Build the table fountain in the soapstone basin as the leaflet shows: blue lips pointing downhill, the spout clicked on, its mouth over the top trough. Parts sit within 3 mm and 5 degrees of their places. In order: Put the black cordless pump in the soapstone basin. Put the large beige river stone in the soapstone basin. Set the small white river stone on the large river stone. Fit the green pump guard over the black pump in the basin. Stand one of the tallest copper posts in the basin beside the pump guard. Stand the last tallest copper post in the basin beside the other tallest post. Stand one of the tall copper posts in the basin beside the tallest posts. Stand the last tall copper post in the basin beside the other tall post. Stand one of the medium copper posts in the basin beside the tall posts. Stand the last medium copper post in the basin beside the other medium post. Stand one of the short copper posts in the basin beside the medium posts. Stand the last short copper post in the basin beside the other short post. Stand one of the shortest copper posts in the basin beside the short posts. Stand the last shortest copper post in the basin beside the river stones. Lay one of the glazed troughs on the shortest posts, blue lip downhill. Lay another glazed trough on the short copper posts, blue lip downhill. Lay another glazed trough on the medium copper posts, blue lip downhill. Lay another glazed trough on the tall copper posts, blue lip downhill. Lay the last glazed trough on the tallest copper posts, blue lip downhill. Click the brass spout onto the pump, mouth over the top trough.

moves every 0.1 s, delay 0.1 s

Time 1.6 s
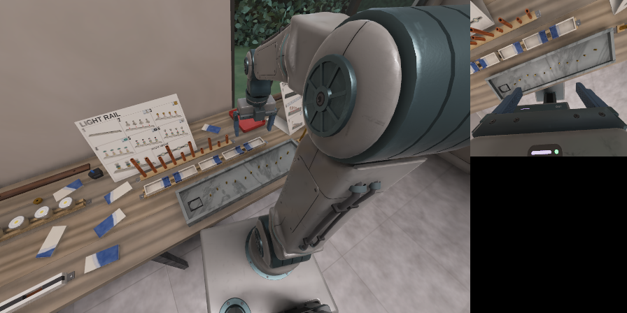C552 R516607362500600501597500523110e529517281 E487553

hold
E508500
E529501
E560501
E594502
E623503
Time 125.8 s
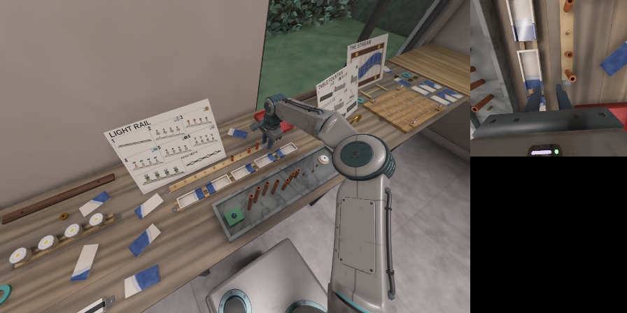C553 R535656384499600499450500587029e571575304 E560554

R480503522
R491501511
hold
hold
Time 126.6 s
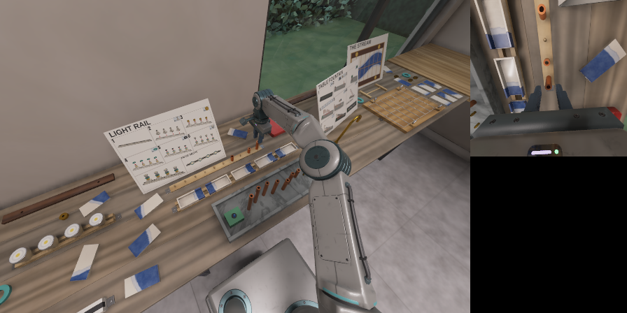C553 R528657392500600500450500587029e557587310 E560554

R501526500
R500522501
R500513500
R500505500500500500479
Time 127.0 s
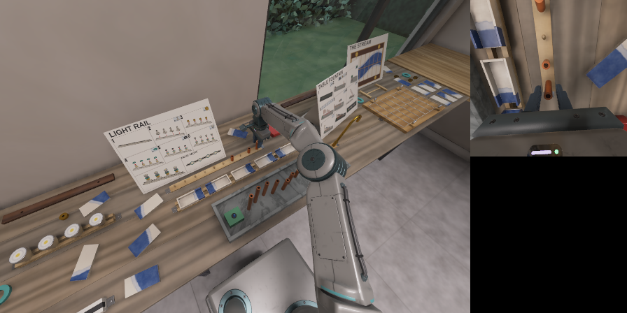C553 R528668393500600500450500587029e557592311 E560554

hold
hold
hold
R500497500
R500488500
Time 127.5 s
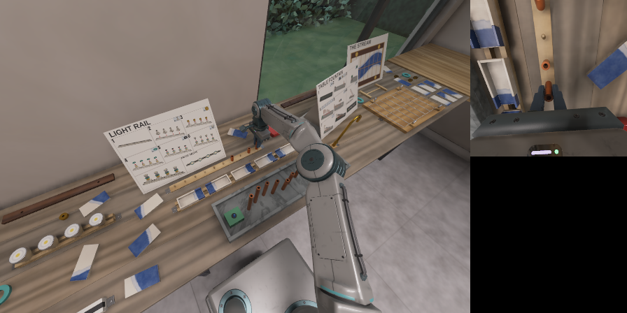C553 R528668393500600500450500587015e557592311 E560554

R502478498
R512474490
R525478480
R538485469500500501500
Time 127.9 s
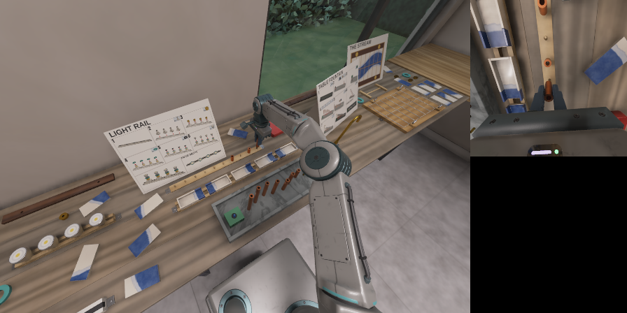C553 R530661391500600500450500587015e559586310 E560554

R546493461e553463473
R550497458e552467469
R551498458e546471467
R550498458
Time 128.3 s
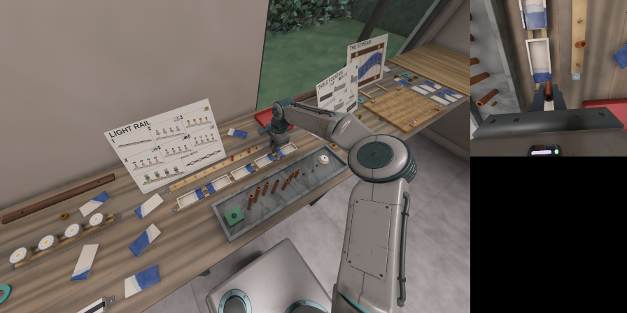C553 R548657376500600501450499587015e579571299 E560554

R550498458
R548498459
R544498463
R534498472
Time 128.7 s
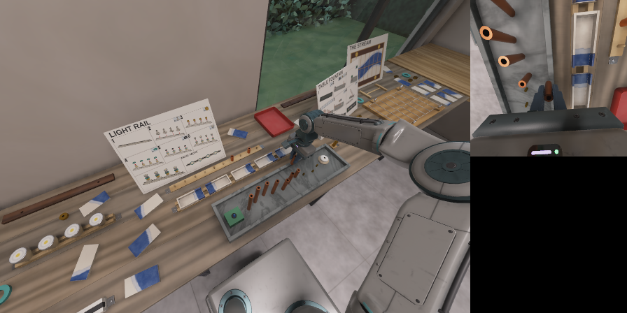C553 R569657359500600501450499587015e594560284 E560554

R523499481
R511500490
hold
hold
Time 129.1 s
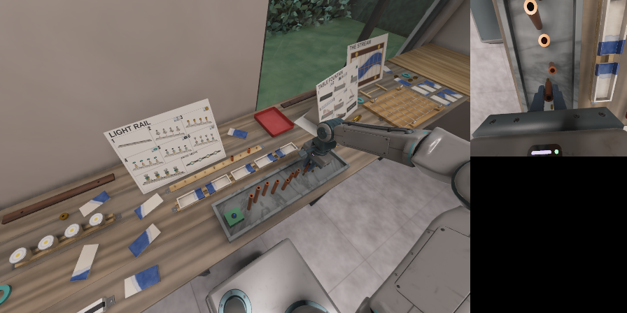C553 R579656350500600500450500587015e600556276 E560554

hold
R501505500
R501511499500500501500
R500514500
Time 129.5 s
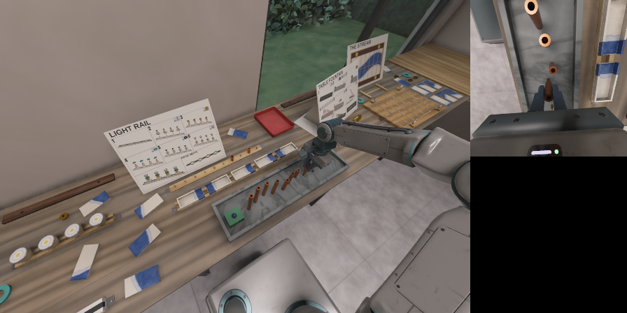C553 R580657350500600500450500587015e600556277 E560554

R500513500
R500512500
R500511500
R500507500
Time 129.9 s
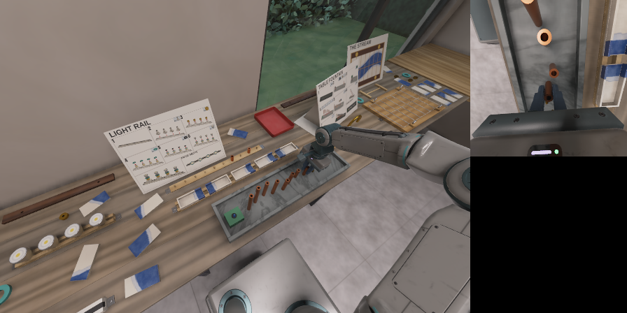C553 R580663350499600500450500587015e601560279 E560554

hold
hold
R500501500500500500511
R500498500
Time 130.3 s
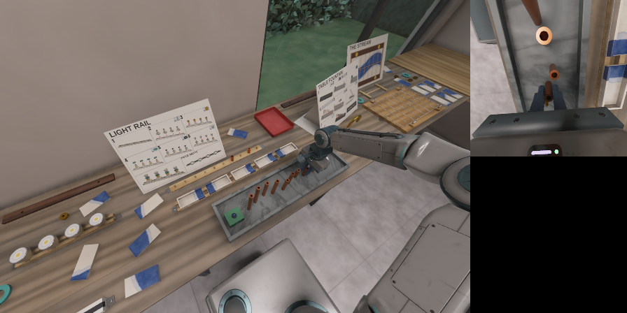C553 R580664350500600500450500587015e601560279 E560554

R500488500
R499477500
R495472501
R487474504
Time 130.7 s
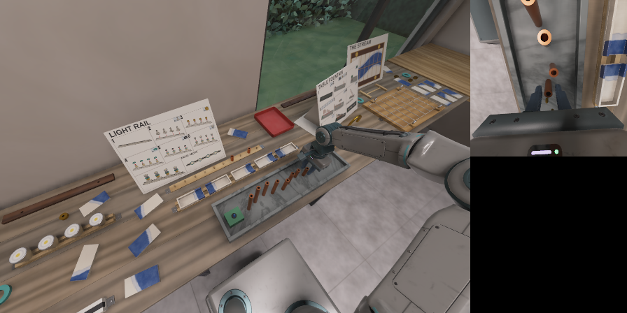C553 R580660350500600500450500587026e601557277 E560554

R469484509
R452496514
R441505517e474509527
R438509518e471513529
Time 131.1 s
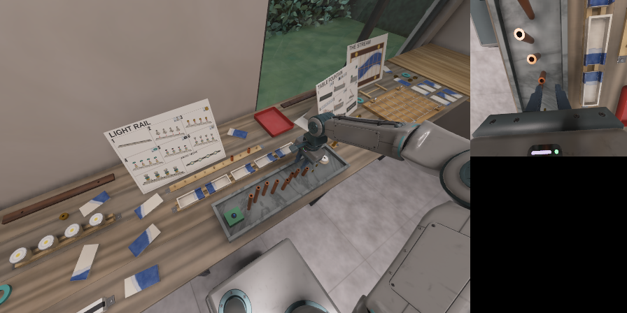C553 R568653354500600500450500587026e594555280 E560554

R438509518e468514529
R438509518e465515528
R438509518e463516527
R438509517501500499503e460519526
